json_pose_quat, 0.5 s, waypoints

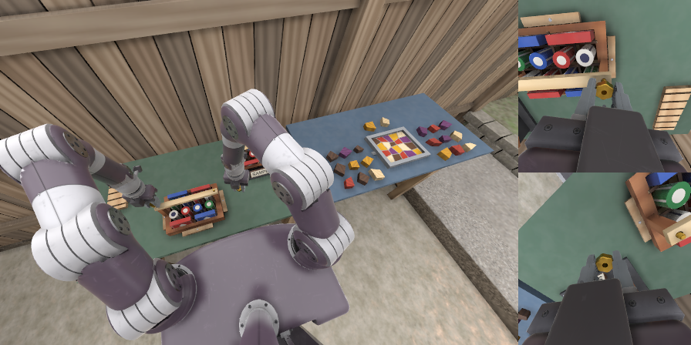R 393 -52 155, 0 -1 -100, 42 91 -1, 27. L 420 303 174, -1 0 -100, 26 97 -1, 29. Base. Camera 8 -19 902, 50 -16 -85, -31 -95 0
{"right": {"position": [0.393, -0.052, 0.155], "rotation": [0.004, 0.212, 0.977, -0.005], "gripper": 0.027}, "left": {"position": [0.420, 0.303, 0.174], "rotation": [0.003, -0.132, -0.991, 0.002], "gripper": 0.029}, "base": [0.000, 0.000, 0.000]}

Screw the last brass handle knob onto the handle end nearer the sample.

{"right": {"position": [0.418, 0.051, 0.181], "rotation": [0.004, 0.016, 1.000, 0.001], "gripper": 0.021}, "left": {"position": [0.421, 0.303, 0.174], "gripper": 0.019}}
